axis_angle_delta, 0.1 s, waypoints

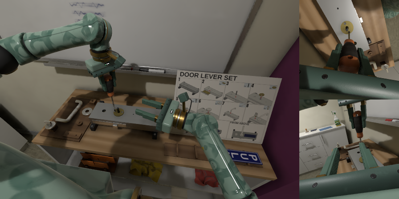R 436 -129 223, 25 97 -1, 97 -25 3, 44. L 517 22 238, -1 0 -100, -79 62 1, 32. Base. Camera 105 -202 584, 72 10 -69, 15 -99 1

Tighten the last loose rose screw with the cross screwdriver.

right position: 0.0 0.0 0.0; rotation: -0.85 0.37 0.37 0.4
left position: -0.1 0.1 -0.2; rotation: -0.02 0.02 -1.00 43.8; gripper: 0.0
base: 0.0 0.0 0.0
